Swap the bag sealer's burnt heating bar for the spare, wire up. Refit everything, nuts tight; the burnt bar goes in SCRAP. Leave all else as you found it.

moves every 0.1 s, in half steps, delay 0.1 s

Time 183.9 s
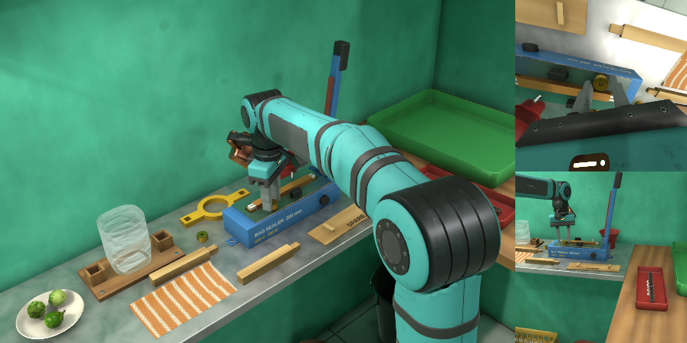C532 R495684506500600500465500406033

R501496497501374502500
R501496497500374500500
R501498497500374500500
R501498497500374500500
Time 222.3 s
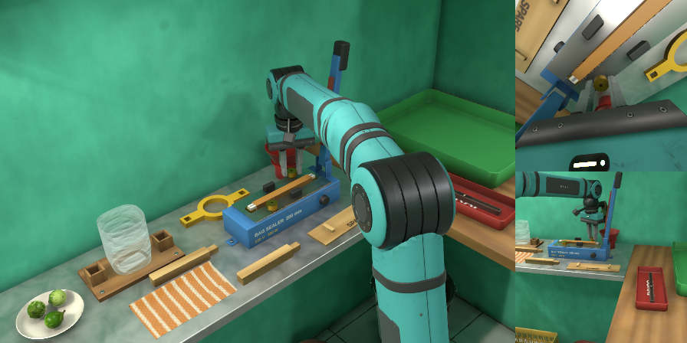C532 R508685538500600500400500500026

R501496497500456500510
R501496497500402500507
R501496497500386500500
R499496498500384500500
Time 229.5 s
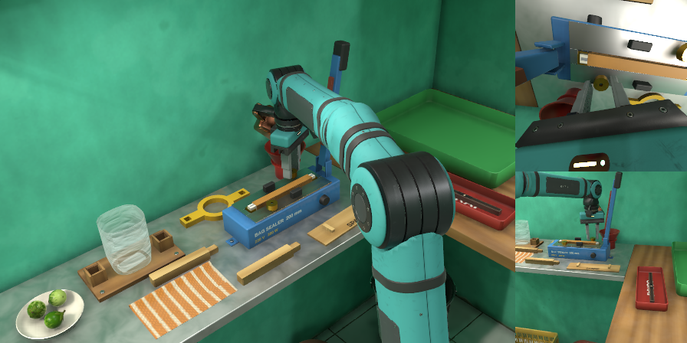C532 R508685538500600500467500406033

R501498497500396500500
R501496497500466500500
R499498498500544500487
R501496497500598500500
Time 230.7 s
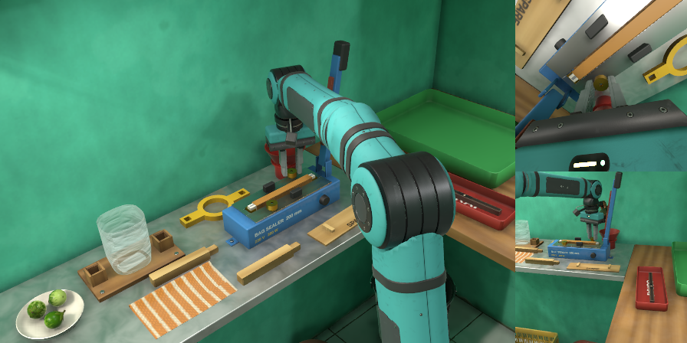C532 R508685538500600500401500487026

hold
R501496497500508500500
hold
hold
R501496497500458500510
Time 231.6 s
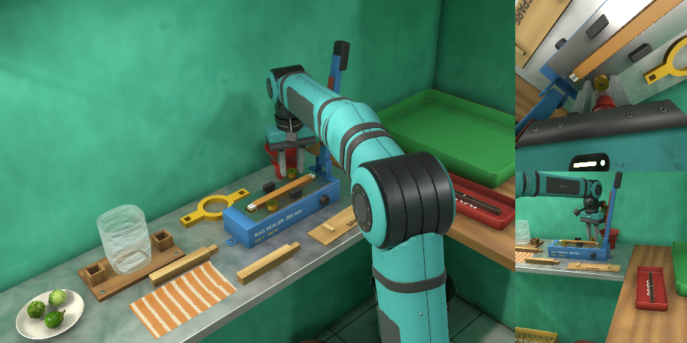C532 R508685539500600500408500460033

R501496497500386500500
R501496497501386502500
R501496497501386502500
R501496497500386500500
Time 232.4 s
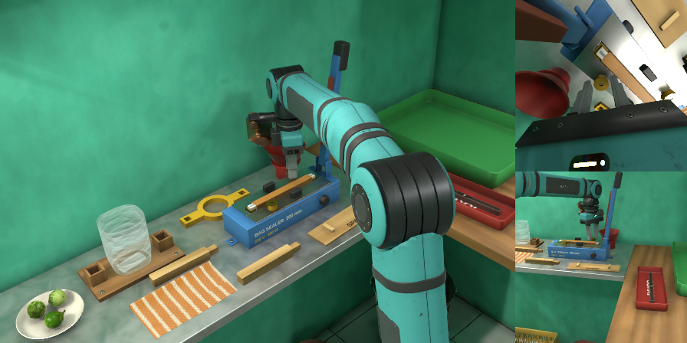C532 R508685539500600500508500400033

R501496497500618500500
R501496497500620500500
R501496497502618499500
R501498497502618499500
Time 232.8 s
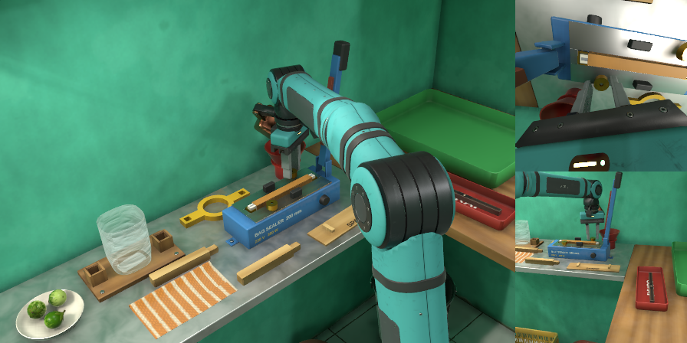C532 R508685539500600499433500426033

R499496496502618499500
R501496497500620500500
R501496497500606500500
R501496497500534500494
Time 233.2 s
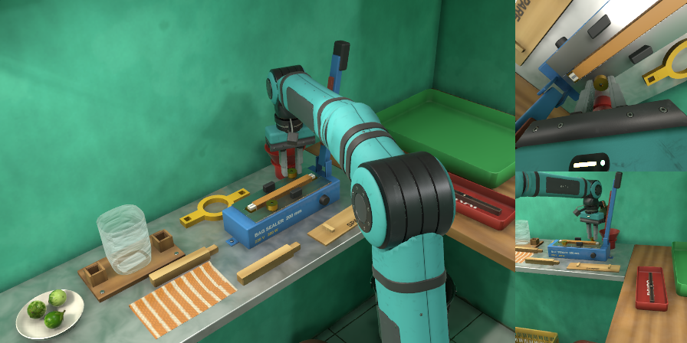C532 R508685538500600500400500493026

R501496497502452499510
R501496497502398499507
R501496497500382500500
R499498498500380500500
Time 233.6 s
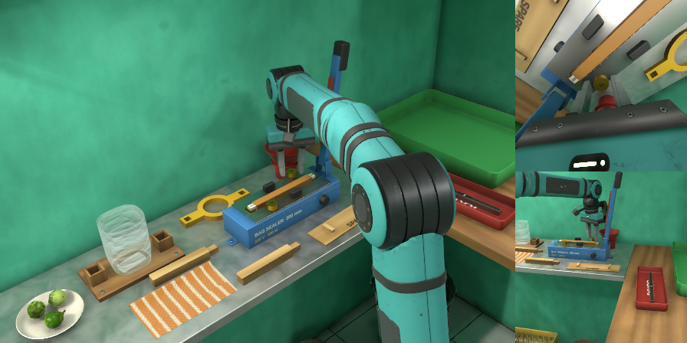C532 R508684538500600500406500465033

R499498498500380500500
R501498497500380500500
R501496497500380500500
R501496497500382500500
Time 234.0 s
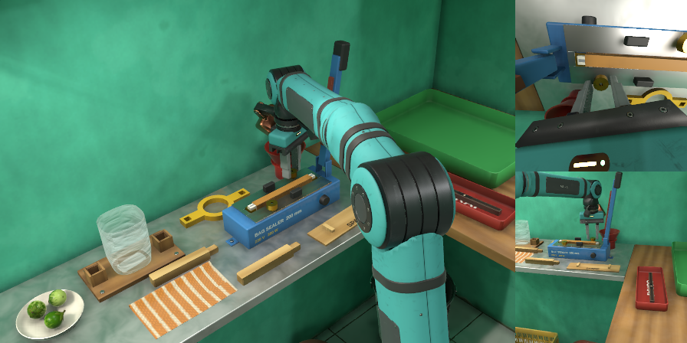C532 R508685538500600500458500409033

R501496497500396500500
R501498497500468500500
R501498497500548500487
R501498497500602500500
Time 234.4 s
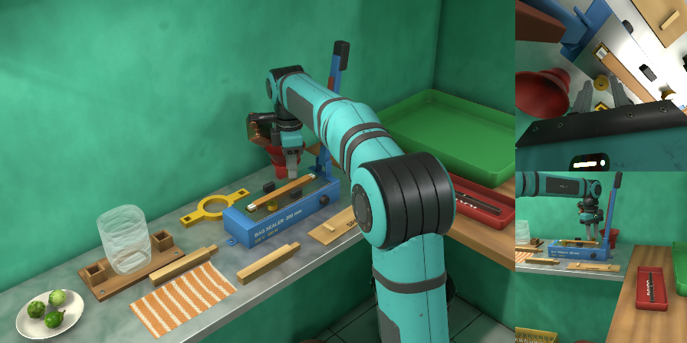C532 R508685538500600500502500400032

R501496497501618502500
R501496497501620502500
R501496497500620500500
R501496497500618500500
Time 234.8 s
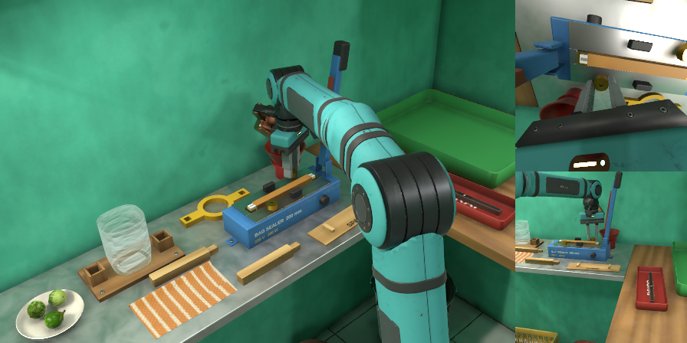C532 R508685538500600500433500425026

R501496497500618500500
R501496497500618500500
R501496497500606500500
R501496497500534500500
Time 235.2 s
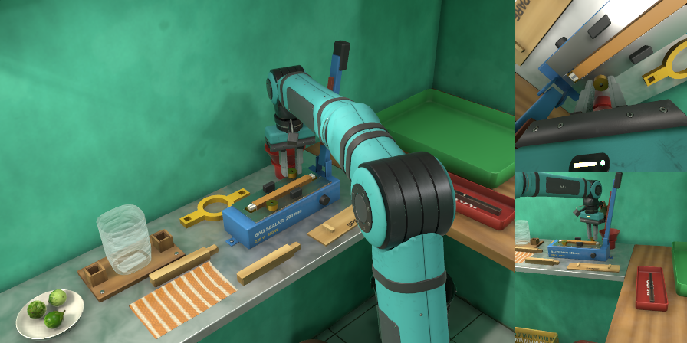C532 R508685538500600500401500483026

R501496497500452500510
R501496497500398500507
R501496497500382500500
R499496498500380500500
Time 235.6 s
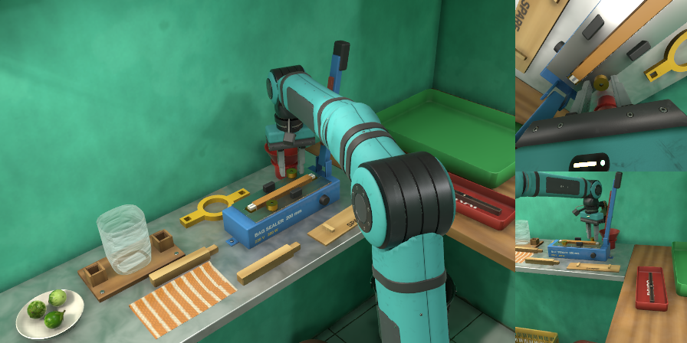C532 R508685538500600500406500465033

R499496498500380500500
R501498497500382500500
R501498497501382502500
R501496497501382502500
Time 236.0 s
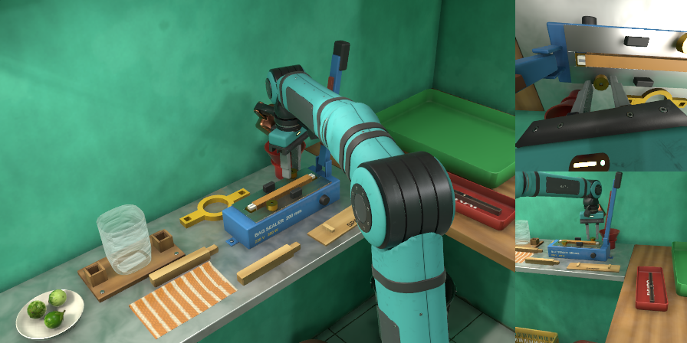C532 R508685538500600500458500409033

R501496497500394500500
R501496497500466500500
R499498498500548500487
R501498497500604500500
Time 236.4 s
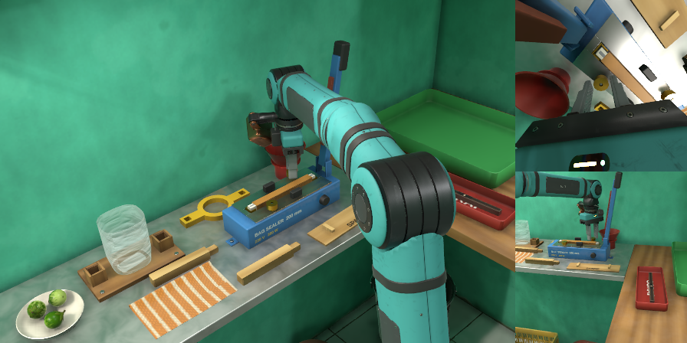C532 R508685538500600500502500400033

R501498497500618500500
R501498497500620500500
R501498497500620500500
R501498497500620500500
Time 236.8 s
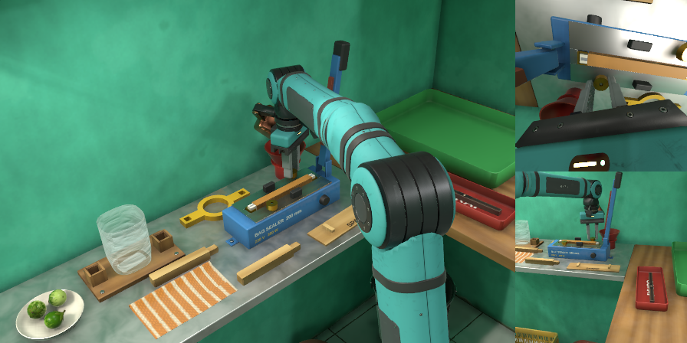C532 R508685538500600500433500425026

R501496497500618500500
R501496497500618500500
R501496497500604500500
R501496497500536500500
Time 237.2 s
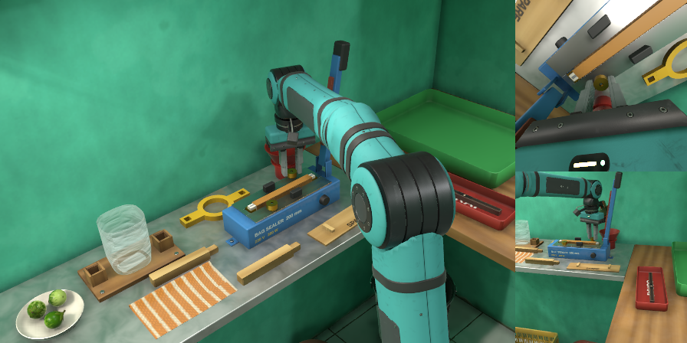C532 R508685538500600500401500483026

R501496497500456500510
R501496497502402499507
R499498498502386499500
R499498498500384500500
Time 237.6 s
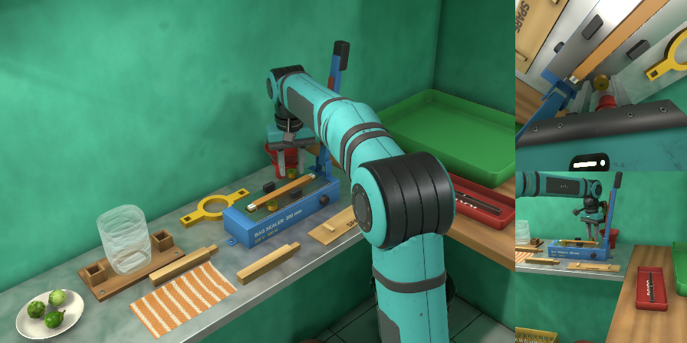C532 R508685538500600500406500467033

R501498497500386500500
R501496497500386500500
R501496497500386500500
R501496497500384500500
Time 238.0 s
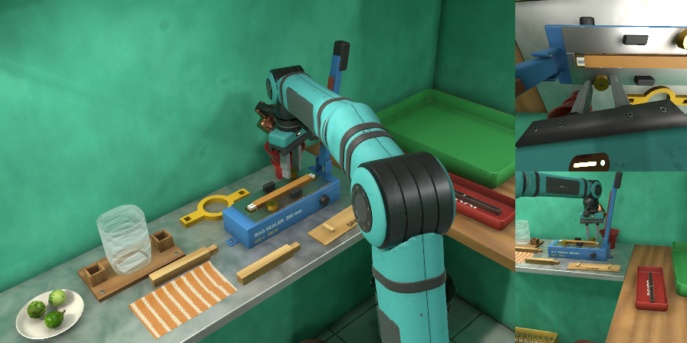C532 R508685538500600500453500412033

R501498497500392500500
R501496497500426500500
hold
hold
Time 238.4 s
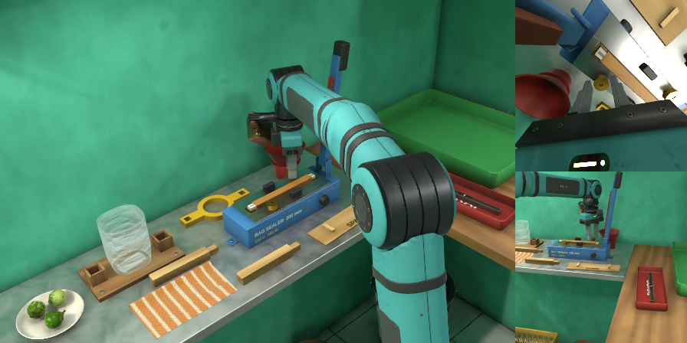C532 R508684538500600500511500401033

hold
R501498497500542500487
R501498497500584500500
R499498498500610500500
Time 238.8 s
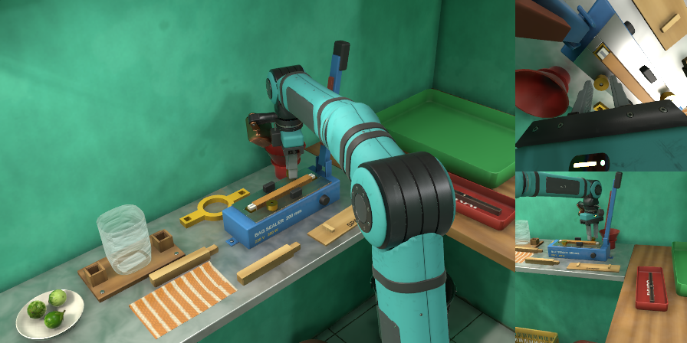C532 R508685538500600500506500400026

R499498498501614502500
R499498498501614502494
R501498497500616500500
R501496497500616500500
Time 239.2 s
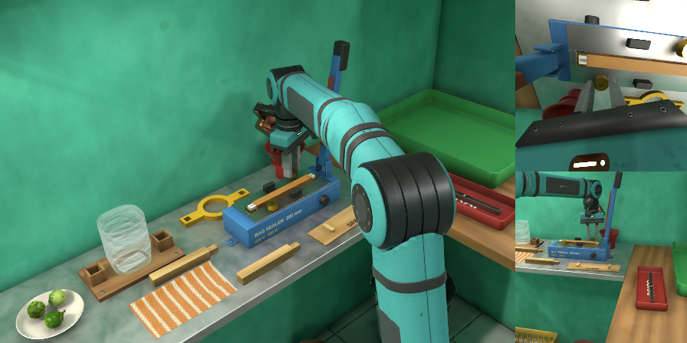C532 R508685538500600500431500428026

R501496497500614500500
R501496497502614499500
R501496497502600499500
R501496497500530500500
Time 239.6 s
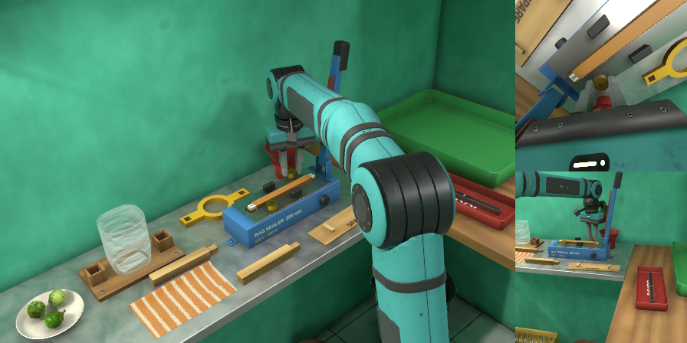C532 R508685538500600500400500494026

R501496497500450500510
R501496497500398500507
R501496497500384500500
R499498498500382500500
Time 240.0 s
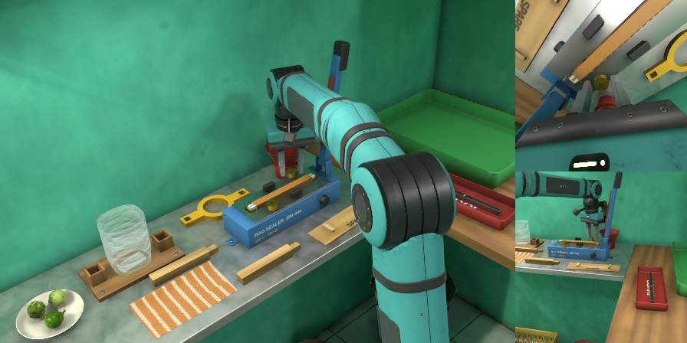C532 R508684538500600500406500465033

R499498498500380500500
R501498497500380500500
R501496497500380500500
R501496497500382500500
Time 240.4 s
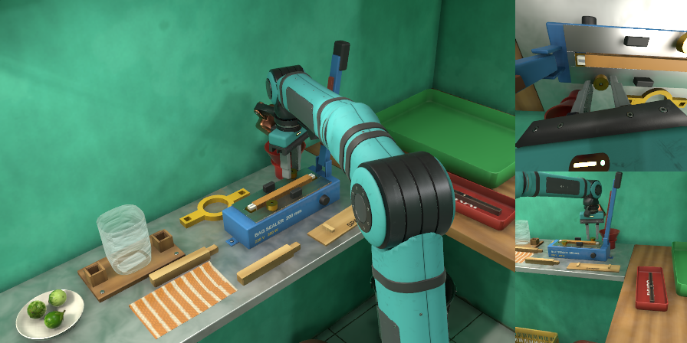C532 R508685538500600500449500414033

R501496497501396502500
R501496497501464502500
R501498497500542500479
R499498498500594500500
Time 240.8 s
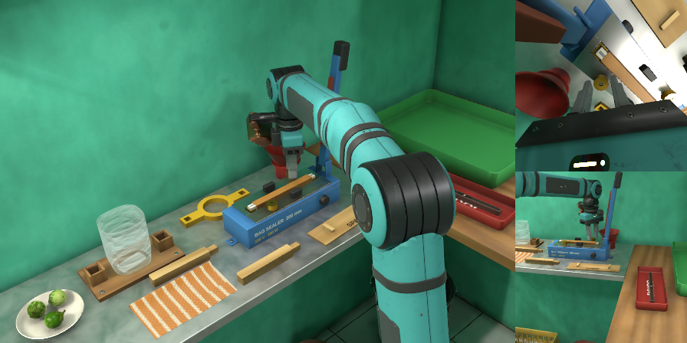C532 R508684538500600500503500400031

R499498498500610500500
R499498498500612500500
R499498498500612500500
R499498498500612500500
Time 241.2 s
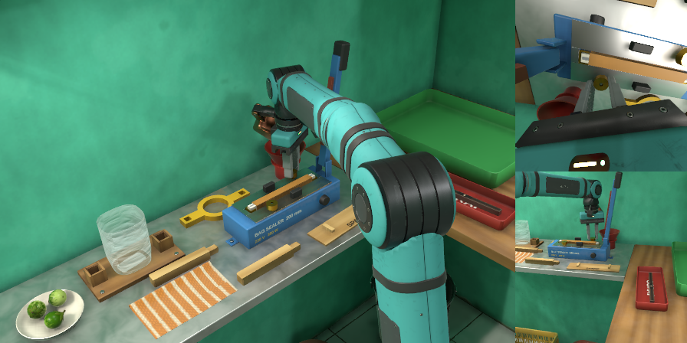C532 R508684538500600500439500421026

R499498498500610500500
R499498498500598500500
R499498498502586499500
R501498497502578499500
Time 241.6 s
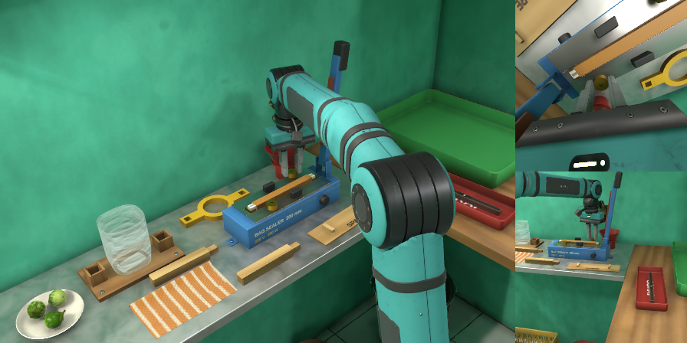C532 R508684538500600500403500477026

R501498497502564499510
R501498497500506500507
R501496497500438500500
R501496497500394500500
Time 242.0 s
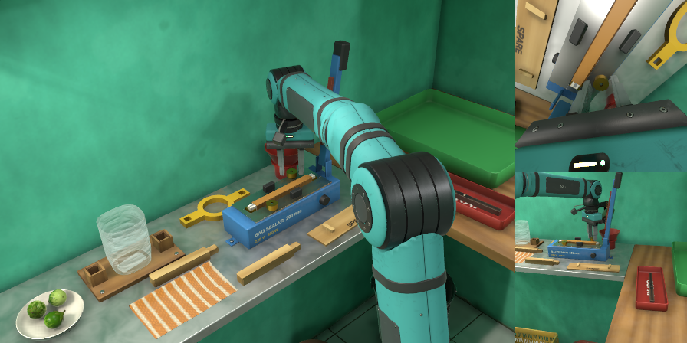C532 R508685538500600500400500501033

R501496497500382500500
R499498498500382500500
R499496498500382500500
R501496497500380500500
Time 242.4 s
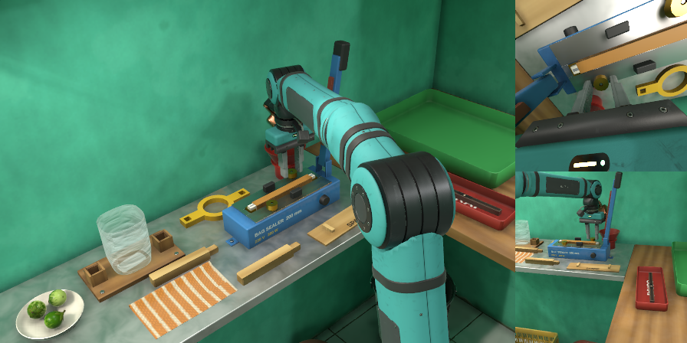C532 R508685538500600500427500432033

R501496497501380502500
R501498497501382502500
R501498497500394500500
R501496497500454500500
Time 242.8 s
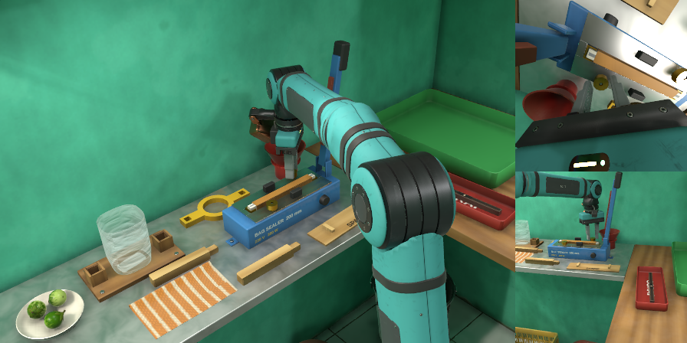C532 R508685538500600500486500401033

R501496497500522500479
R501496497500568500500
R501498497500580500500
R501498497500582500500
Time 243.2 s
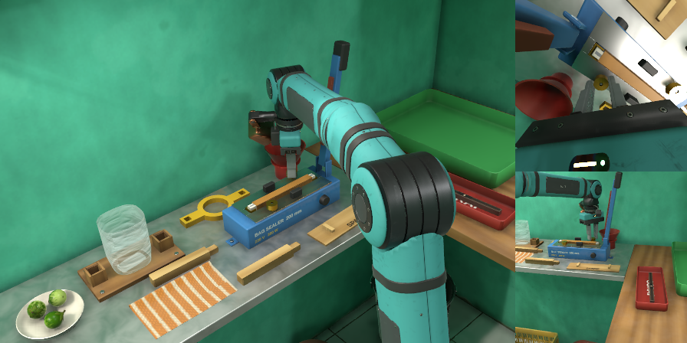C532 R508684538500600500483500401026

R501498497500582500500
R501498497500582500500
R501498497500582500500
R501498497500582500500
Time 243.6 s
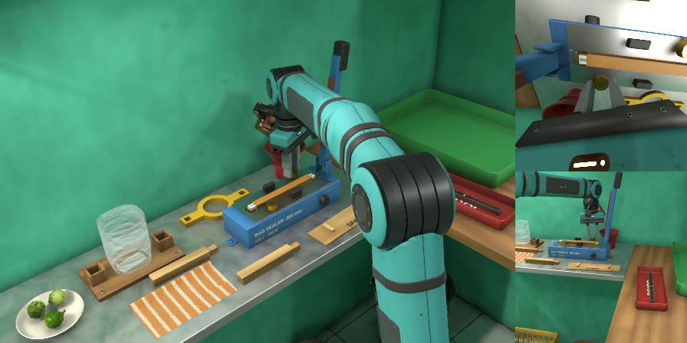C532 R508685538500600500435500424026

R501498497500582500500
R501498497500582500500
R501498497500582500500
R501498497500582500500
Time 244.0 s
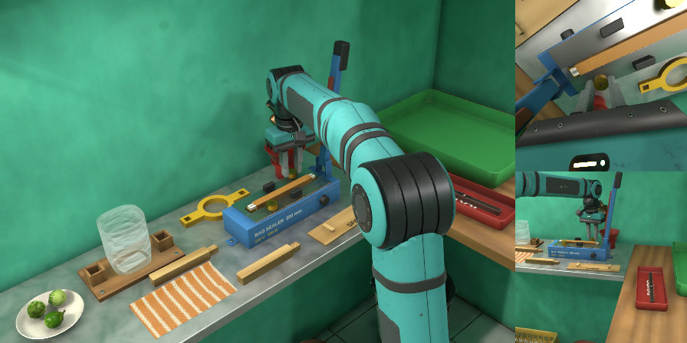C532 R508685538500600500405500468026

R501498497500576500500
R501498497500552500500
hold
hold
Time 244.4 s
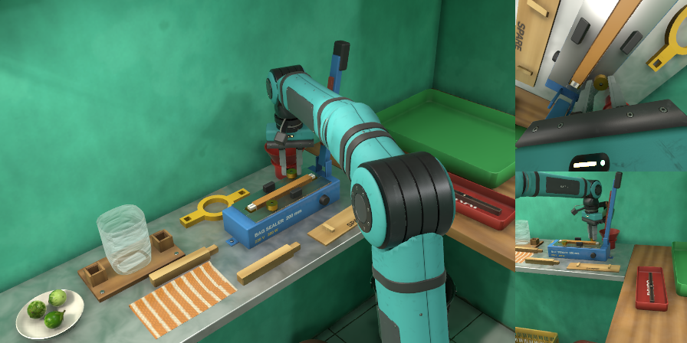C532 R508685538500600500400500509026

hold
R501498497500458500510
R501498497500418500507
R501498497500390500500
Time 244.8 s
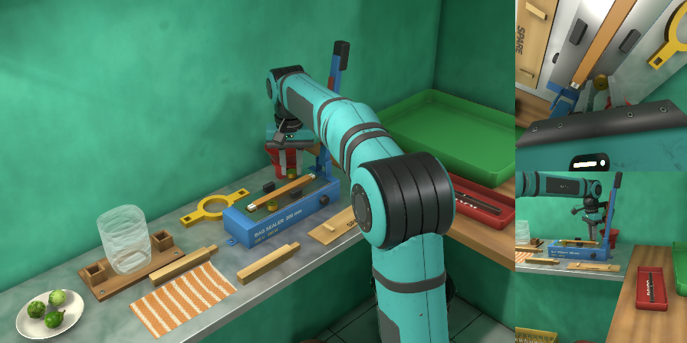C532 R508685538500600500400500495036

R499496498500386500500
R499496498501386502500
R501496497501386502500
R501496497500386500500
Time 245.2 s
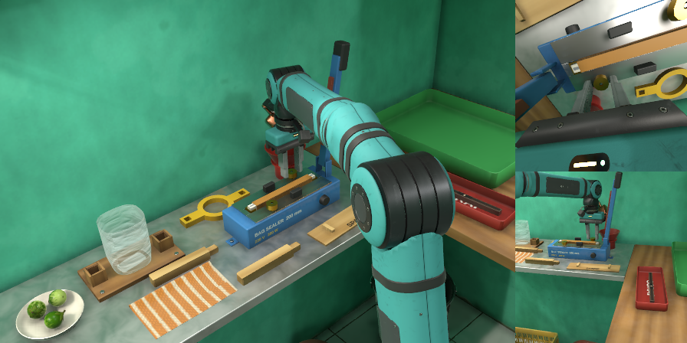C532 R508685539500600500429500430033

R501496497500384500500
R499496498500384500500
R501496497500396500500
R501496497500458500500
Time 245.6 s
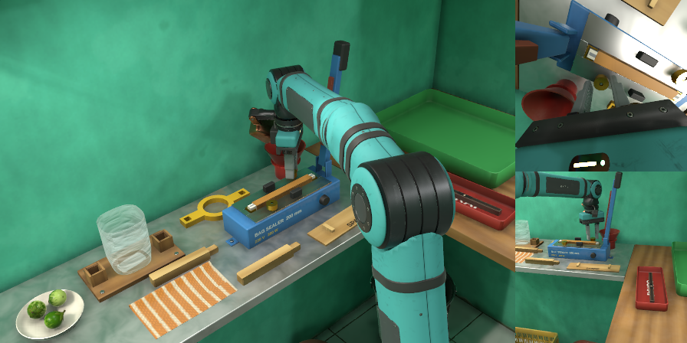C532 R508685539500600500487500401033

R501498497500524500479
R501498497501568502500
R501498497501580502500
R501498497500584500500
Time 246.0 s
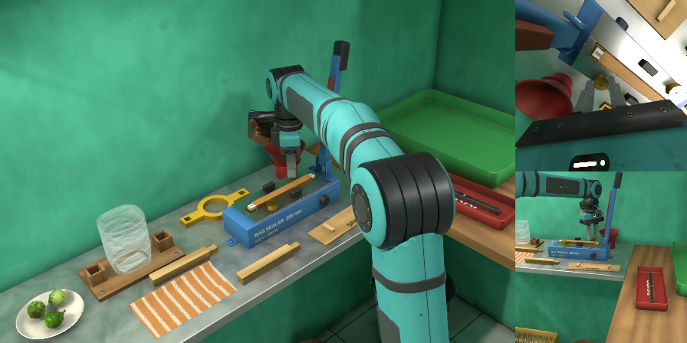C532 R508685538500600500483500401026

R501498497500584500500
R501498497500582500500
R501496497500482500500
hold
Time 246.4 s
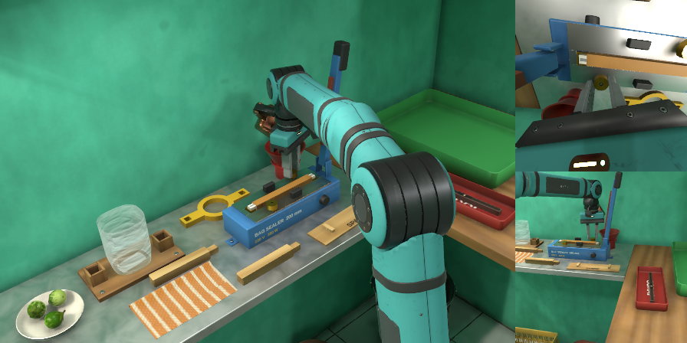C532 R508685538500600500441500419027

hold
hold
hold
R501498497500518500500
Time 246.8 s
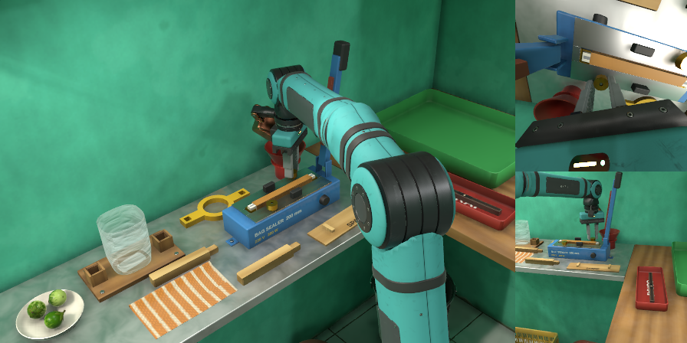C532 R508685538500600500458500409026

R501498497500540500500
R501498497502560499500
R499498498502572499500
R499498498502576499500
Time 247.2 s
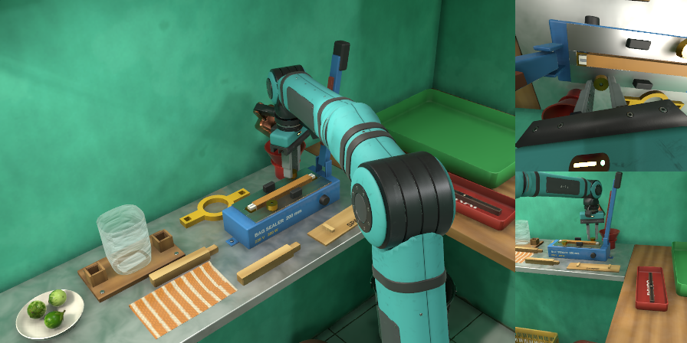C532 R508685538500600500441500419027

R501498497500574500500
R501496497500562500500
R501496497500548500500
R501496497500530500500
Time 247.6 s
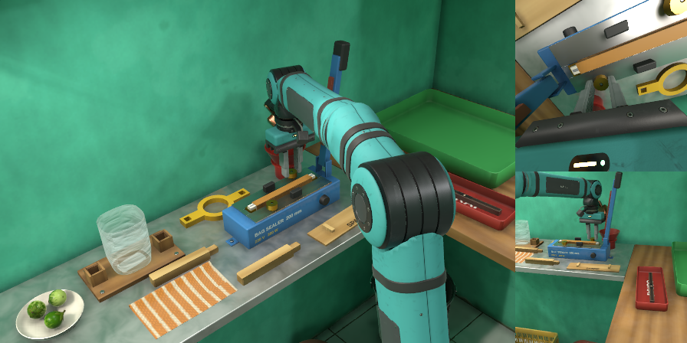C532 R508685538500600500410500457026

R501496497500516500511
hold
hold
hold
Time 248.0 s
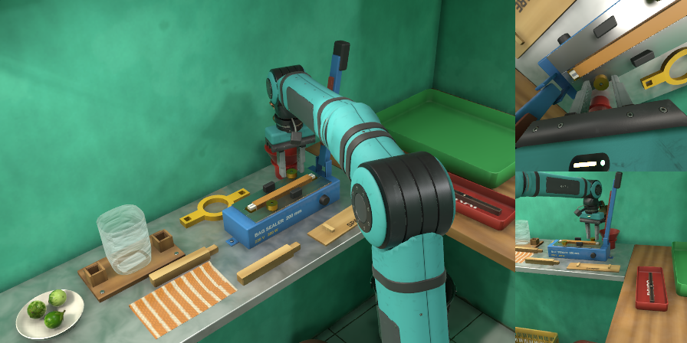C532 R508685538500600500406500466037

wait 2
R500478496
R498458490
R486440465
R473438431
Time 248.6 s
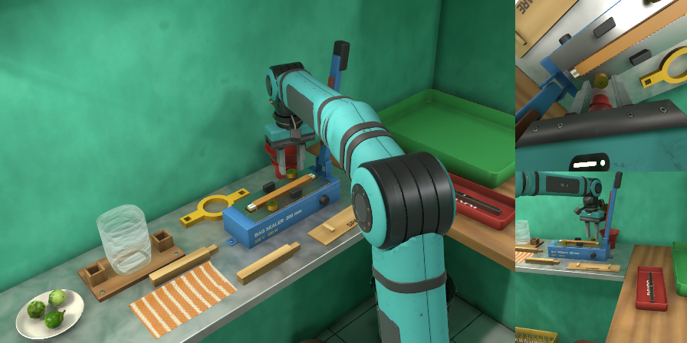C532 R508681538500600500406500466037

R458454398
R451476380
R451504382
R456524395
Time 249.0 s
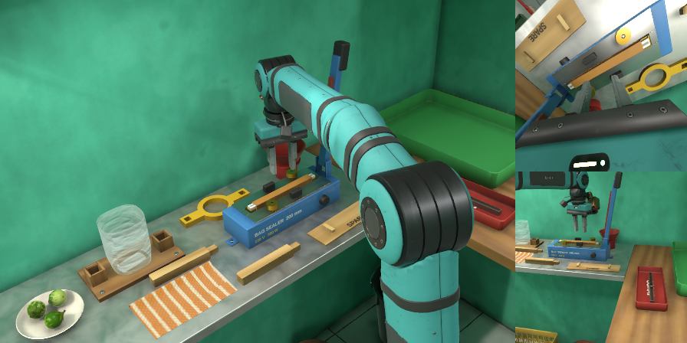C532 R500673519500600500406500466037

R469540426501500502500
R482546455
R495542481
R499532492
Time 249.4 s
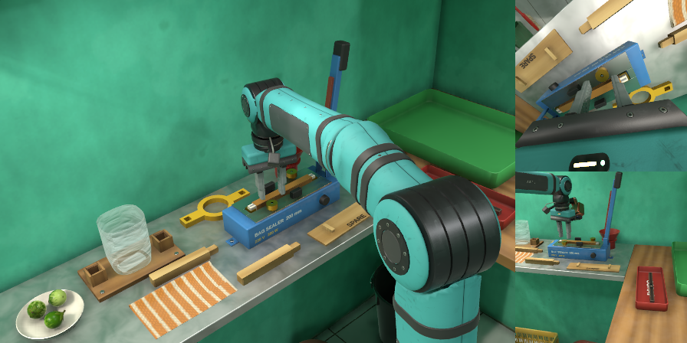C532 R495681507500600501406500466037

R499518498
R501506497500500500475
hold
hold
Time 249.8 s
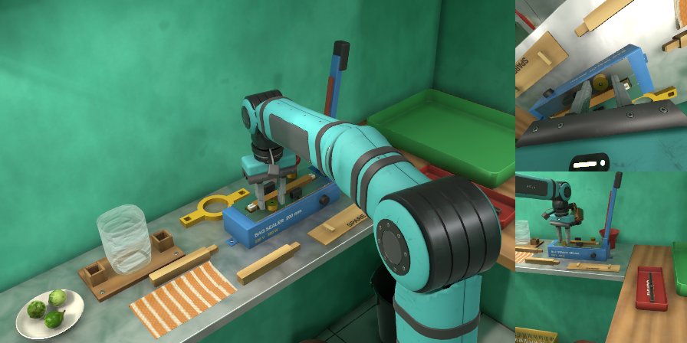C532 R495685506500600500406500466026

hold
hold
hold
R500496496500520500500
R500494496498540501500
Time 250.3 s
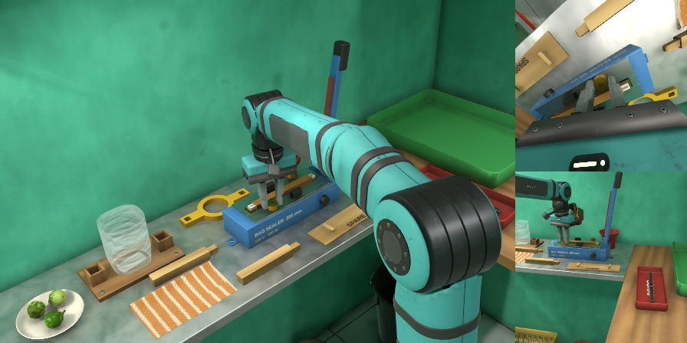C532 R495685506500600501405500469025

R500494496498560501500
R500494496498570501500
R499494496500578500500
R499494498500576500500
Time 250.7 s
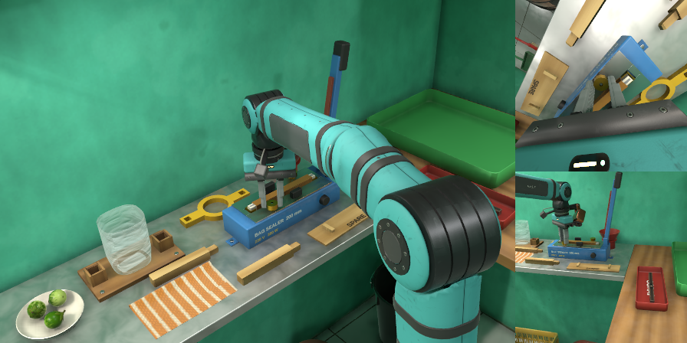C532 R495685506500600500400500509027

R499494498500564500500
R499496498500548500500
R499496498500530500500
R499496498500516500511
